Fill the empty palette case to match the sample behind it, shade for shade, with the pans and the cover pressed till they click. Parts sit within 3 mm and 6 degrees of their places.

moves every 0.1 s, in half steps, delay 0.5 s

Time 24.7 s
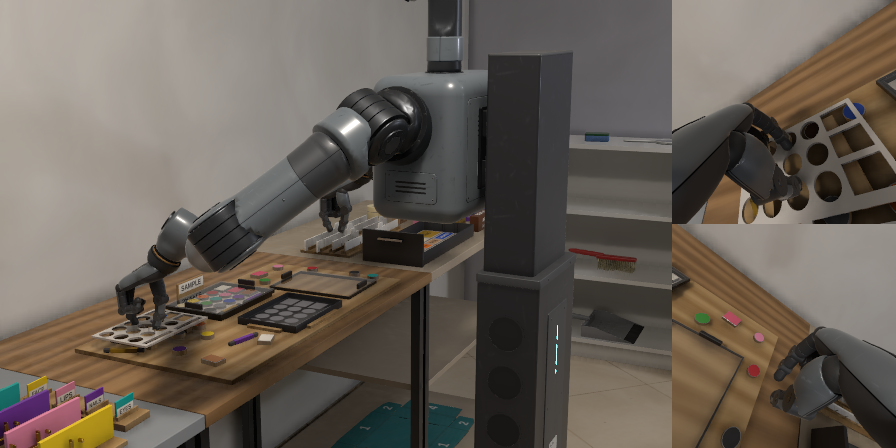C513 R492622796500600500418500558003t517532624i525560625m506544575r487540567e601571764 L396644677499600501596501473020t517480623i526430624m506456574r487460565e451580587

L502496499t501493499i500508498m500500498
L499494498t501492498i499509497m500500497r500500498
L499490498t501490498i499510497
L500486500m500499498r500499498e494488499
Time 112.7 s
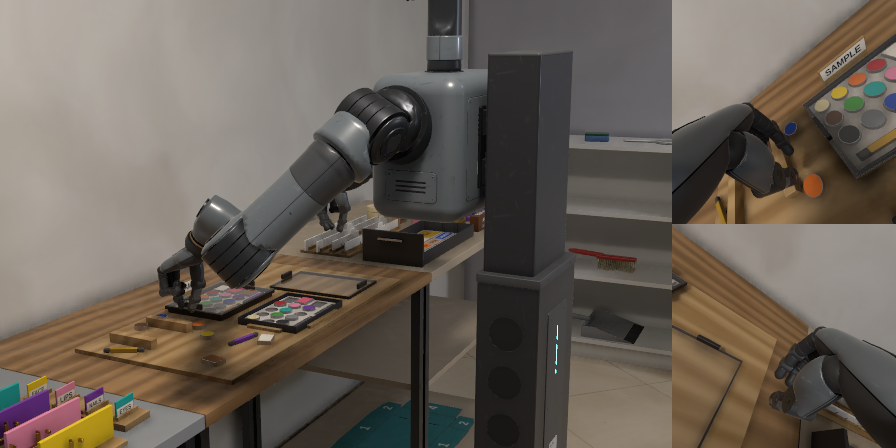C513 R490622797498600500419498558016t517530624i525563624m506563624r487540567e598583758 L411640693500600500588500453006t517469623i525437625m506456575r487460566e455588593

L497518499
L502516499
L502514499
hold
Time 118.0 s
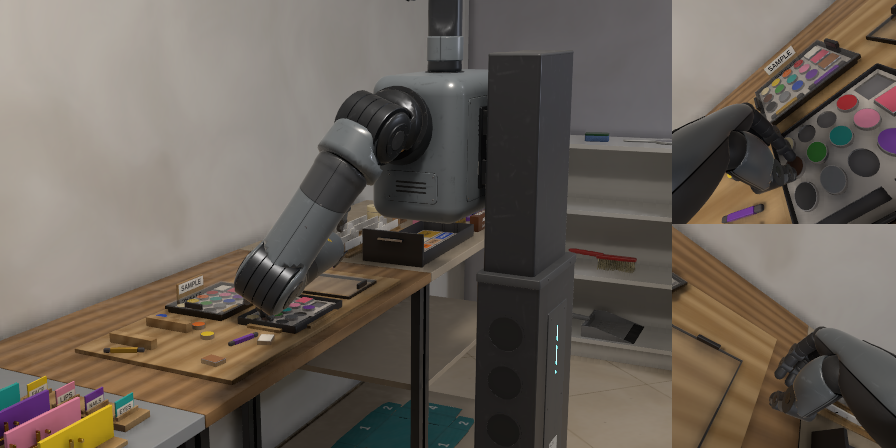C513 R490622797498600500419498558016t517530624i525563624m506563624r487540567e598583758 L455646695499600501588501453000t515467624i524445625m506455563r486457556e467599593

hold
hold
R497498499 L501500497t503488497i499510496m500500501r500500501
R497500499 L501498497t503494498i500503498m500501505r500501504
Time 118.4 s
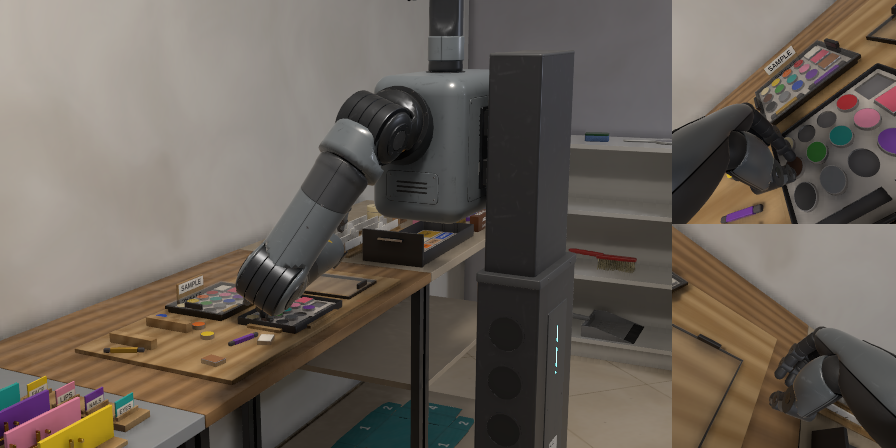C513 R491622797498600500419498558016t517530624i525563624m506563624r487540567e598583757 L455647695499600501588501453000t514467624i524446625m506455563r486457556e468599593

Lt503501499i501495499m500500506r500502508
L500496500t502503500i500493500m500502508r500500507
L500490500t502504500i501493500m500501507r500500506e492494503
L496484498r500501504
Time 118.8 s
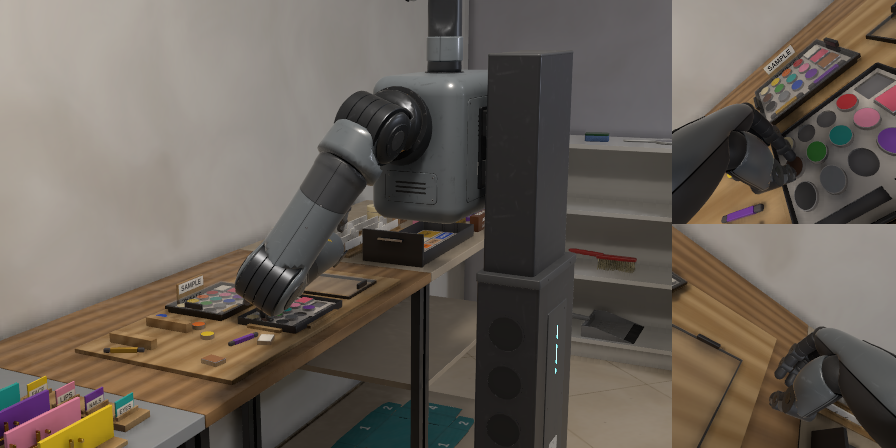C513 R491622797498600500419498558016t517530624i525563624m506563624r487540567e598583757 L455647695499600500588501453000t514466624i524445625m506455563r486457556e467600593

L474482483t500501500i500499500
L451482466r500501501
L434488452
L422496444e485458445
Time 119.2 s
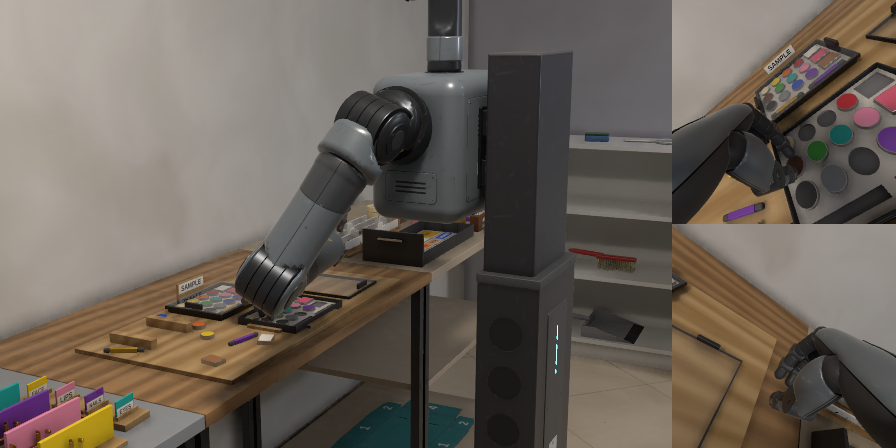C513 R490622797498600500419498558016t517530624i525563624m506563624r487540567e598583758 L455646695500600500588500453002t516467623i525441625m506456570r487459563e468600593

R500500500 L418502442e483452446
L422506444
L442512460
R503500501 L464520476
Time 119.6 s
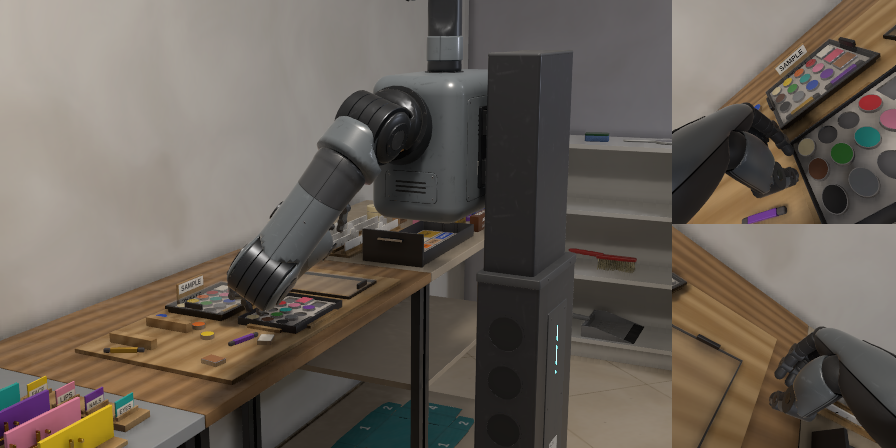C513 R490622797498600500419498558016t517530624i525563624m506563624r487540567e598583758 L448642690500600500588500453006t517470624i525438625m506457574r487460567e465596589

L483520490
L496516498
L500516500
L500514500
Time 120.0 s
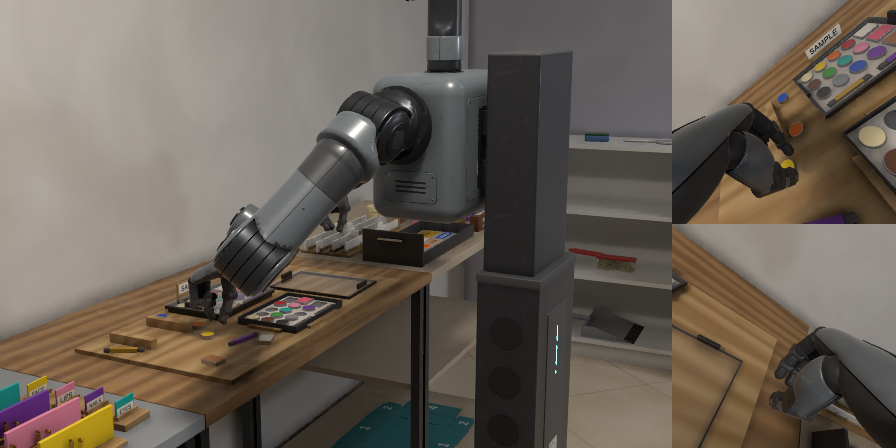C513 R490622797498600500419498558016t517530624i525563624m506563624r487540567e598583758 L430643678500600500588500453006t517470624i525438625m506457574r487460567e462587577

L500508500
hold
R497500499
hold
